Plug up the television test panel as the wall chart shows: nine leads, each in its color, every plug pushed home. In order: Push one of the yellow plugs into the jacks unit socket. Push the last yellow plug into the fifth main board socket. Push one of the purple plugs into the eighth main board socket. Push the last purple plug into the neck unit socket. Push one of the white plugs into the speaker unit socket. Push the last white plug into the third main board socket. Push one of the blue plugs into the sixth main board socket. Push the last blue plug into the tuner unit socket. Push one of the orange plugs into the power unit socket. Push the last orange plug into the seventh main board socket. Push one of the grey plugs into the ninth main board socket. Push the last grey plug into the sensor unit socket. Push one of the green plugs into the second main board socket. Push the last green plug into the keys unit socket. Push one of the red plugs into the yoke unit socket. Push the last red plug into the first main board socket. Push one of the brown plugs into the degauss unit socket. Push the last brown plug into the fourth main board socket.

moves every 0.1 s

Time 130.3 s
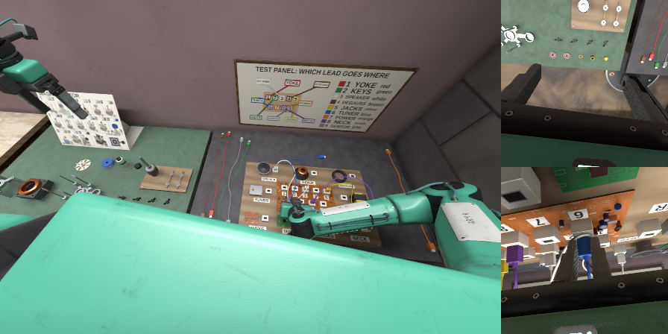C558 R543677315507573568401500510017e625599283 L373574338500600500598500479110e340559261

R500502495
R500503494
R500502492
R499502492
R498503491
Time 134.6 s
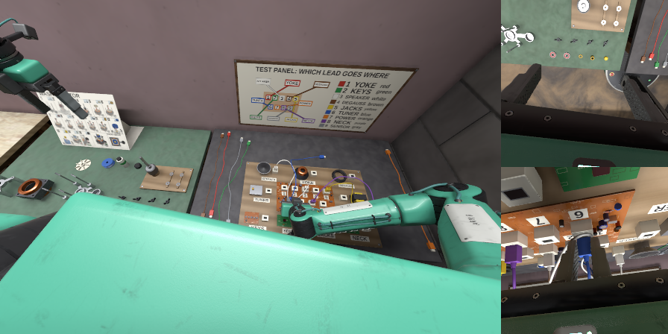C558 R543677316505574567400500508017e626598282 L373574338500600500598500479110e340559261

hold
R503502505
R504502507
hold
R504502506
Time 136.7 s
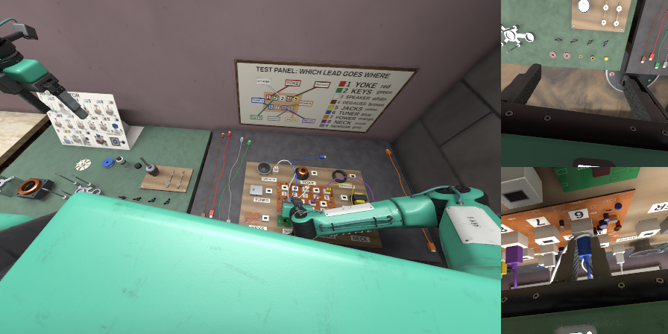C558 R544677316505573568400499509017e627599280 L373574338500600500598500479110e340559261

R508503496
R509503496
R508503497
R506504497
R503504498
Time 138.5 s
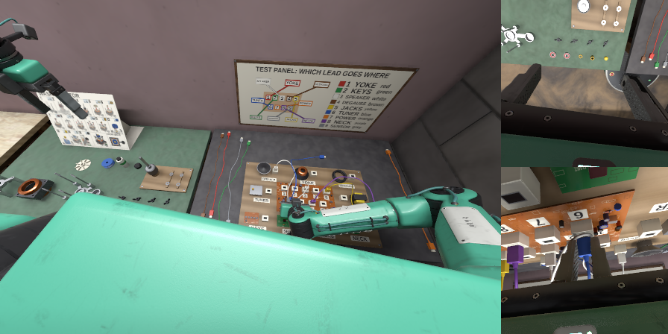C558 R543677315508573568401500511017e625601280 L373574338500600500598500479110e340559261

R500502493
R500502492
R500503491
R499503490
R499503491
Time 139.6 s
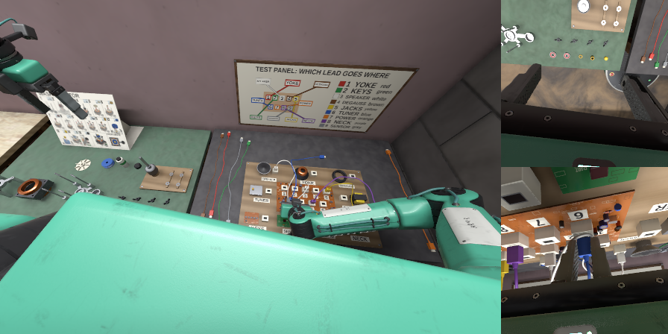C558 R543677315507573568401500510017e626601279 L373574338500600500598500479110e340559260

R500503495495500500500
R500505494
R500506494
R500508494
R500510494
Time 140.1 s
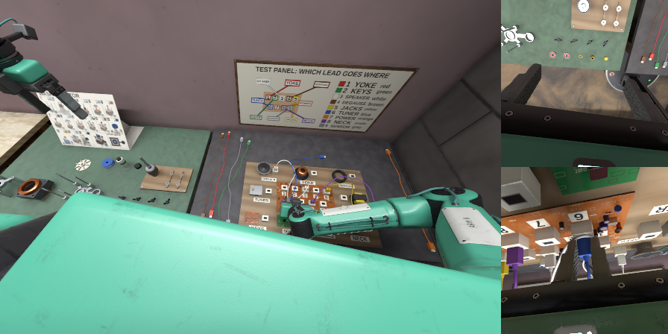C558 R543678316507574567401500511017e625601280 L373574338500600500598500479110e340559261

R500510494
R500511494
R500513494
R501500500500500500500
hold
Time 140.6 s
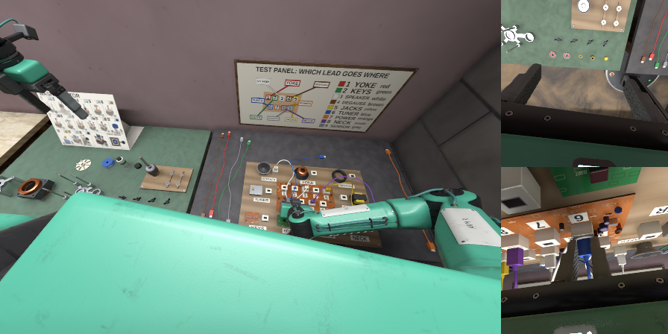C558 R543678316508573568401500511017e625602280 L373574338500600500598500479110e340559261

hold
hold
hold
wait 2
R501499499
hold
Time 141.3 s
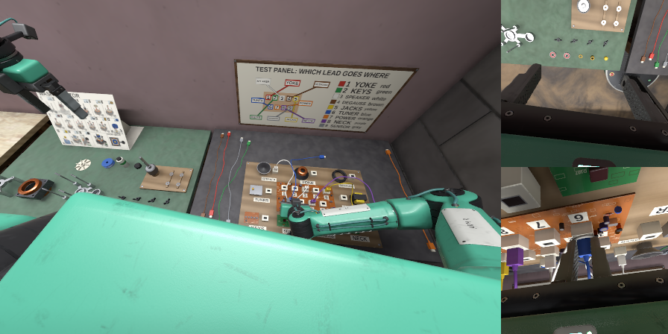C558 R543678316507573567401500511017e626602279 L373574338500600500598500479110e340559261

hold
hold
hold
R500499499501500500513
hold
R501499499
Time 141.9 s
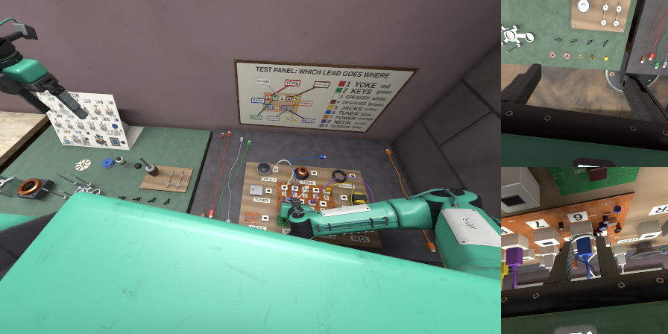C558 R543678316507573568401500511030e625602279 L373574338500600500598500479110e340559261

hold
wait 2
R500498498
R500496496
R500490492
R500484488e502495502
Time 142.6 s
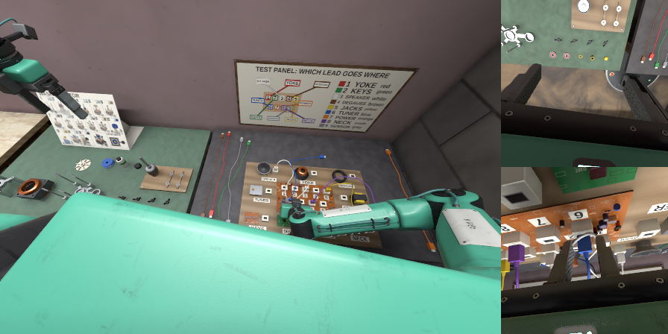C558 R543676314508573568401500511030e626602279 L373574338500600500598500479110e340559261

R498476483e503493502
R498469479e504493501
R498466479498498498500e504491503
R499467481495496495500e503488508
R501471487492493492500e501483512
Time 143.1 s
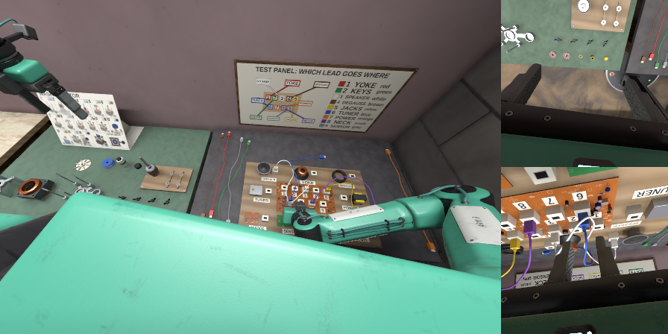C558 R542661305508575566400504507030e628597281 L373574338500600500598500479110e340559261

R503477494488489489500e500475517
R504481500485486486500e499468522
R506482505483484484500
R507481507482483483500
R509478510481483483500
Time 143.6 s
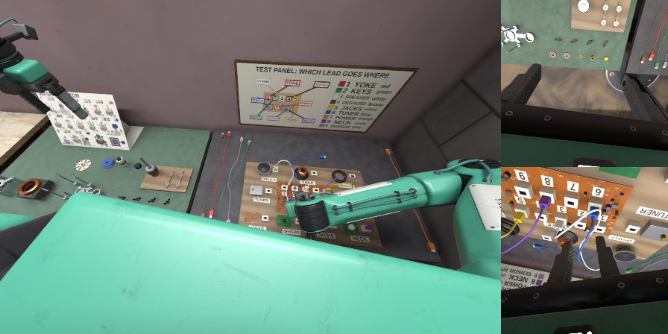C558 R545650305514587547406527478030e627581290 L373574338500600500598500479110e340559261

R511476512481483483500
R512476516482483483500
R515479521482484483500e490460517
R519483528483484484500e491462513
R523489536483485485500
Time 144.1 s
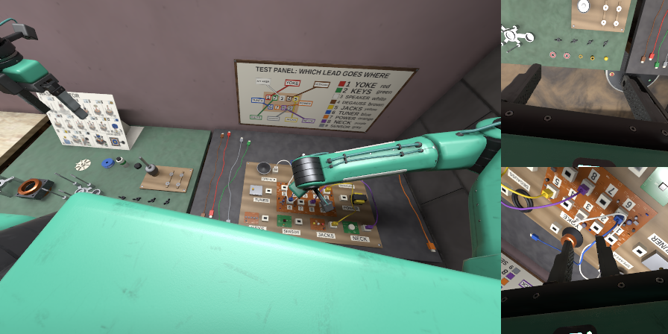C558 R552639316531592524429539441030e624560299 L373574338500600500598500479110e340559261

R527494543484485485500
R529497549485486486500
R530498553486486486500
R531498554487487487500e483488512
R531499555487487487500e479490514
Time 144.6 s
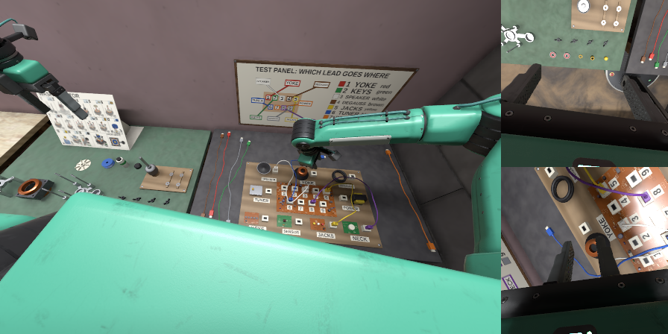C558 R566638342550586509457533416030e617551304 L373574338500600500598500479110e340559260

R531502554488487488500e476496515
R528508549488488488500
R526518544489488488500
R522531538489488488500
R519543532489488488500
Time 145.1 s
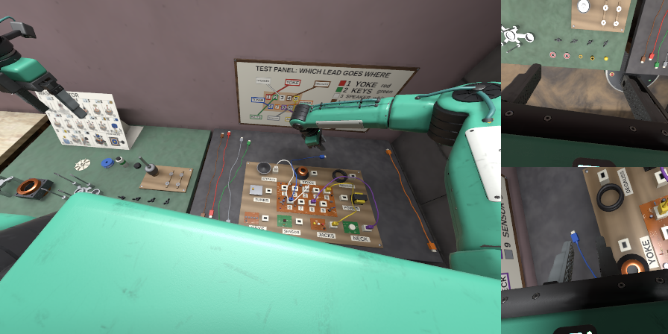C558 R580644367566575503482519403030e603555312 L373573338500600500598500479110e340559261

R516551527489488489500
R514551522490488490500e464551505
R513547518492489491500
R510538514494492493500
R506527509496494495500e476536496
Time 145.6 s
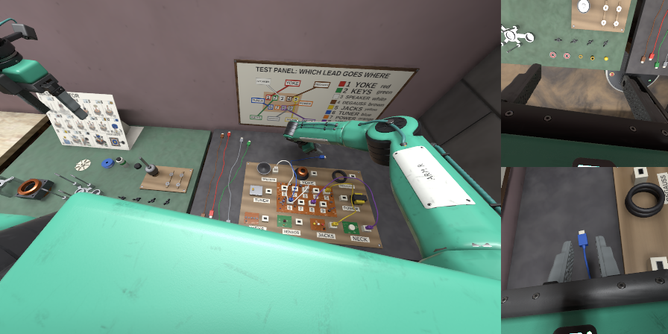C558 R587670380578563503503501400030e583581314 L373574338500600500598500479110e340559260

R503515505498496497500e487525495
hold
hold
hold
hold
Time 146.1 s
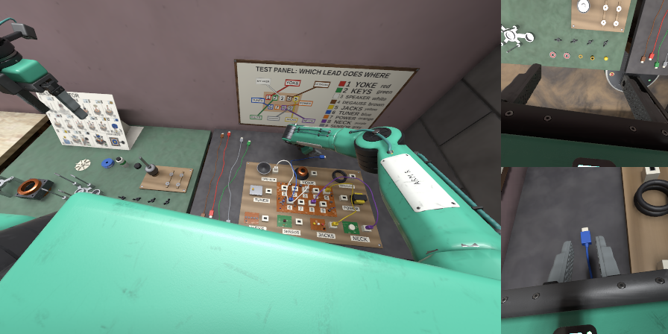C558 R588673381579562504505500400030e583583313 L373574338500600500598500479110e340559260

hold
hold
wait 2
R504503498500500501500
R509508499500501502500
R515515499500501504500
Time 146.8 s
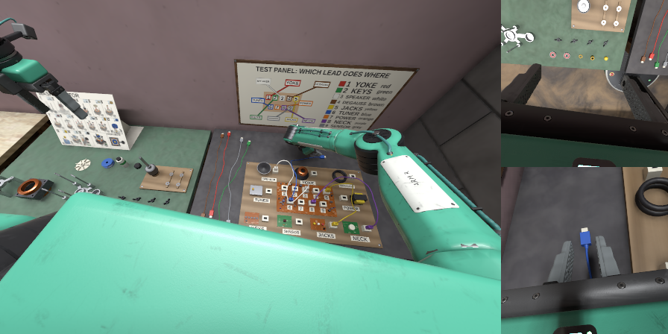C558 R590675381577563504504500400030e583584313 L373574338500600500598500479110e340559260

R519520500500501506500
R520521500499501506500
R516518500500501505500
R510514499
R506510498
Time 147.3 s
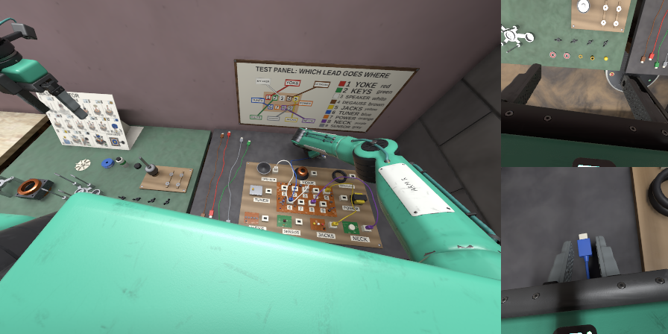C558 R597685382572569502503500400030e584591310 L373574338500600500598500479110e340559260

R502507498
R502505499
R502503499
R501502498
hold
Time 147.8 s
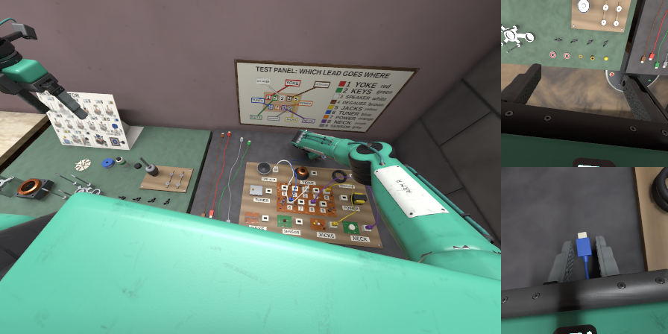C558 R598687382573569502503500400030e583593310 L373574338500600500598500479110e340559260

hold
R501501498500500501470
hold
hold
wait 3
R500498499
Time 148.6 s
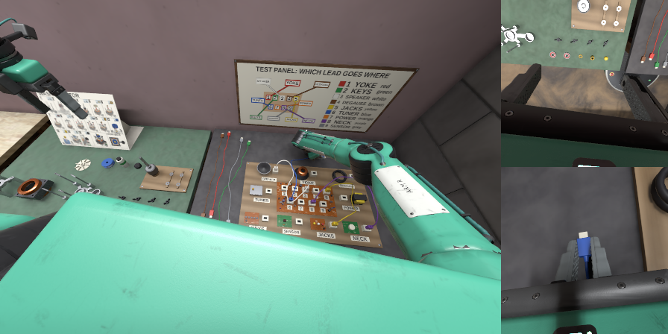C558 R598687382572569502503500400017e583593310 L373574338500600500598500479110e340559261

R499494499
R497485498499499501500
R494475496497497503500
R489464494494494506500e526467505
R486458491491492509500e530461503
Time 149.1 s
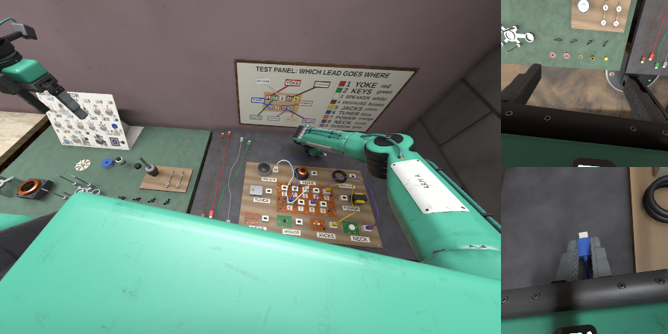C558 R595678381569572503508496400017e591584311 L373574338500600500598500479110e340559260

R482452488488490513500e533458500
R480449486486488515500e532460497
R479447486485487516500
R478448485485486516500
R477452484485486516500
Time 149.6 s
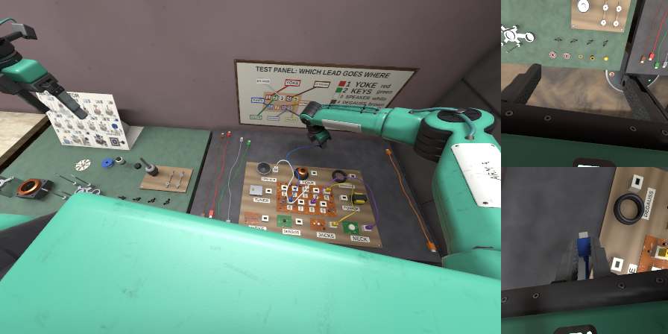C558 R584652375549587497533478408017e608563308 L373574338500600500598500479110e340559260

R476457483484486516500
R475464482484486517500e508485497
R473471480484486517500e505490498
R468479476485486516500e501497500
R462485473485486516500e497502502
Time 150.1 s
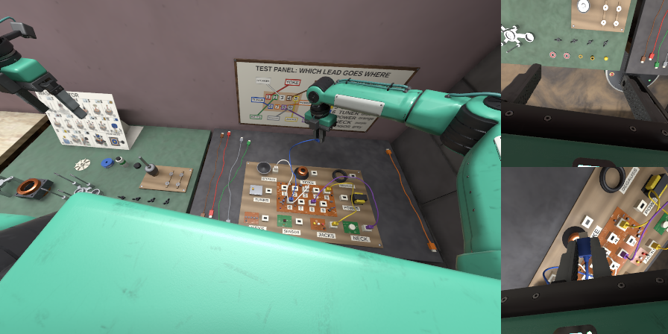C558 R570634365525595481562469428017e614555306 L373573338500600500598500479110e340559261

R456491468485485517500e493508504
R452495465484485517500e490512505
R449498462484486516500e487515506
R449501462485486516500e483519508
R450503464485486516500e482521507
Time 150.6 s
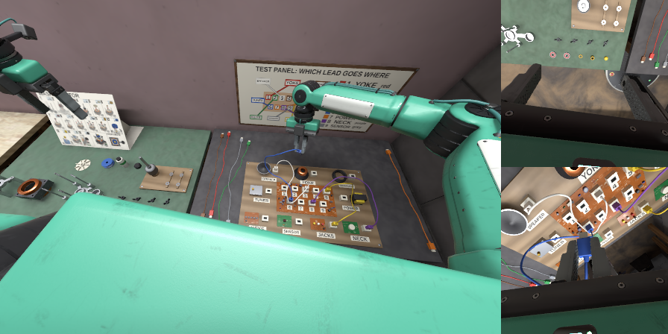C558 R545633348506591459586475455017e610562308 L373574338500600500598500479110e340559260

R454509465485486516500e479525507
R458516468485486516500e476532506
R463522472486487516500e476532504
R471529476487489514500
R478531481489490512500
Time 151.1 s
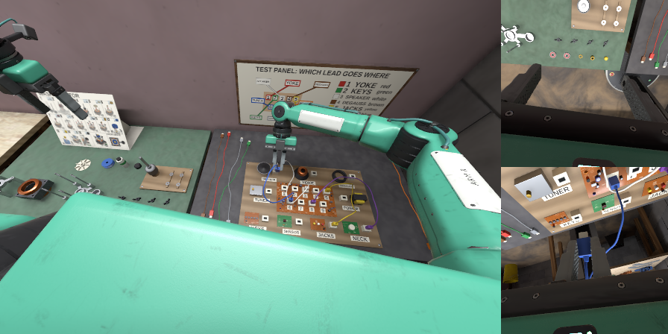C558 R524642332495577437598492482017e599577310 L373574338500600500598500479110e340559260

R486532487493493508500
R492530492496496505500
R497529495
R500529497e489513499
R502529499e489511499
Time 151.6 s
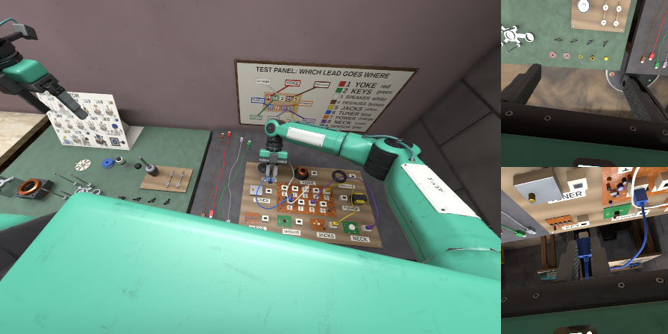C558 R519658328493572430599500490017e591589309 L373574338500600500598500479110e340559260

R501528499e488512498
R500524499
R501521499
R502515499
R501509499
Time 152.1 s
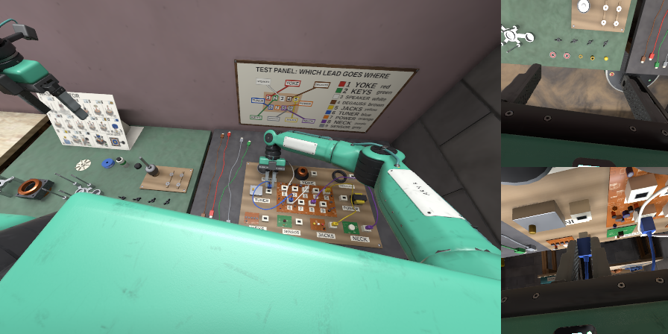C558 R520671329493572431599499490017e587595308 L373574338500600500598500479110e340559260

R501504499
hold
hold
hold
hold
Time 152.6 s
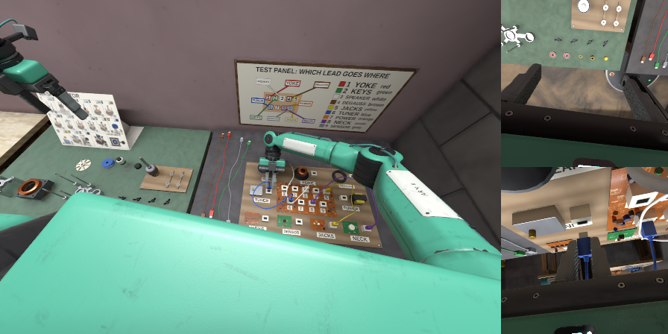C558 R520672329493572431599500490017e586595308 L373574338500600500598500479110e340559260

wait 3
R501500499
R501502498
R501504497
R501505497
R500505497
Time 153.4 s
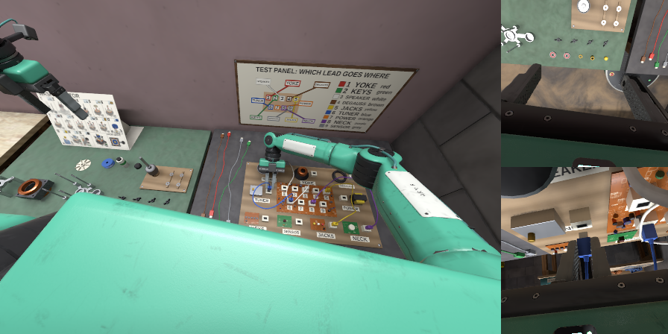C558 R520674328493572431599499490017e586596307 L373574338500600500598500479110e340559260

R500505498
R501505498
R501505499
R501505499
R501505498
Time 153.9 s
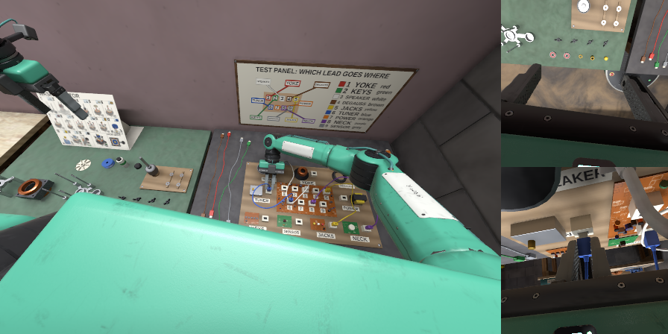C558 R520677328493572431599500490017e585598307 L373574338500600500598500479110e340559260

R501506498
R501507498
R501508498
R501510498
R501509498
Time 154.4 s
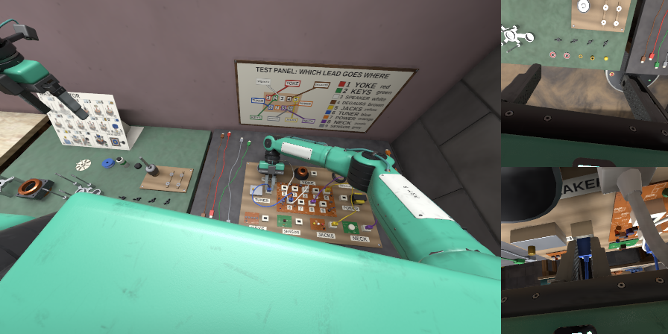C558 R520679329493571430599500490017e583599307 L373574338500600500598500479110e340559261

R501510498
R501499499501500500500
R501499498
hold
hold
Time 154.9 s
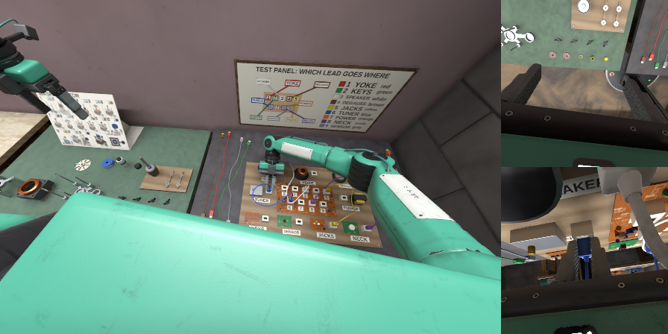C558 R520678328493571430599500490017e584599306 L373574338500600500598500479110e340559260

hold
hold
R501500498
R501500498501500500500
hold
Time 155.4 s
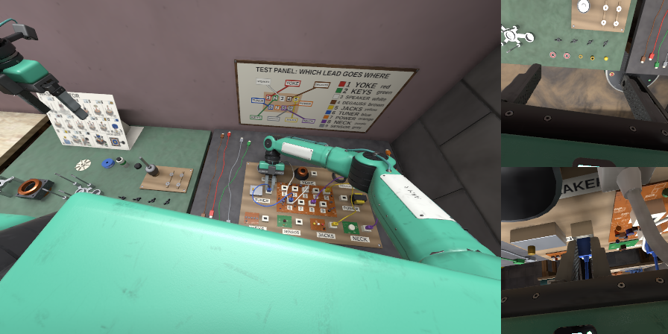C558 R520678328493572431599500490017e584599306 L373574338500600500598500479110e340559260

hold
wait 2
R501500498500500499513
hold
R500500498500500500500
hold
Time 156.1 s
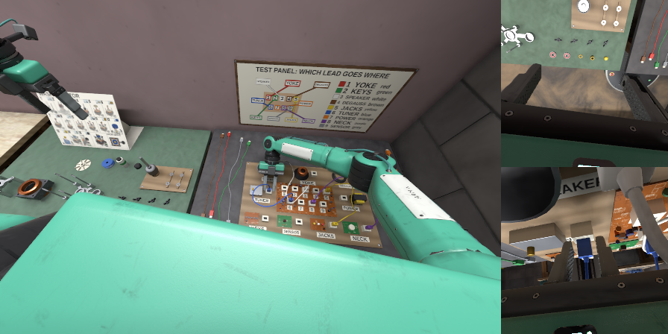C558 R520679328493572431599500490030e584599306 L373574338500600500598500479110e340559260

hold
R501499499
R501498499
R501496501
R501493503
R502487508
R502480512
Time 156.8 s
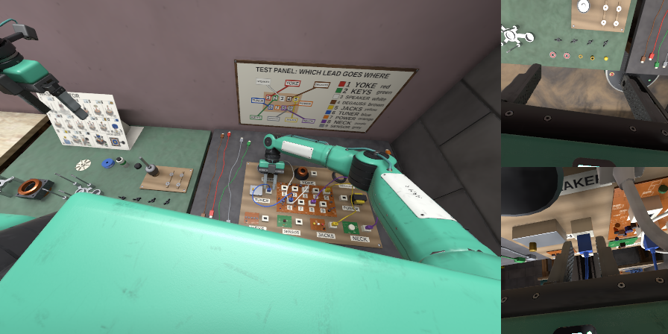C558 R520676330493572431599500490030e584598307 L373574338500600500598500479110e340559260

R503471517
R503465519500501499500e495480511
R506460518499503496500e499476510
R510457513499506493500e506476509
R516456506499511488500e516475506
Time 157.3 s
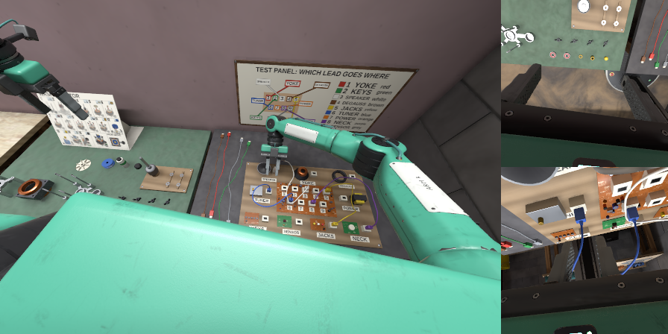C558 R523656339494572431598492483030e588584312 L373574338500600500598500479110e340559260

R520456500499515484500e522474503
R525460493498518481500e527475499
R530465488498519479500
R537473485498519479500
R544481482498519480500
